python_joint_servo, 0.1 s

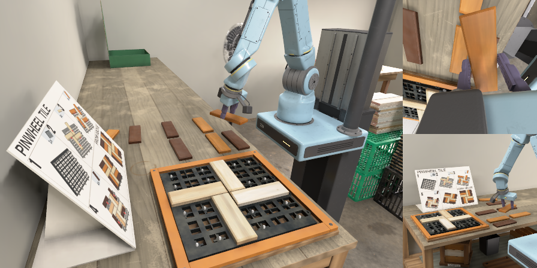R joints -19 20 0 132 -46 35 105, 425 66 964, 13 -27 -95, -89 -46 1, 45. Torso joints 539. Base. Camera 777 847 1304, -29 -85 -44, -95 32 0
arm.servo_j([-0.329, 0.356, 0.008, 2.310, -0.797, 0.617, 1.833])
arm.gripper.move(0.045)
torso.move(0.539)
base.move(0.000, 0.000, 0.000)

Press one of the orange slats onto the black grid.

arm.servo_j([-0.386, 0.384, 0.112, 2.234, -0.824, 0.683, 1.802])
arm.gripper.move(0.036)
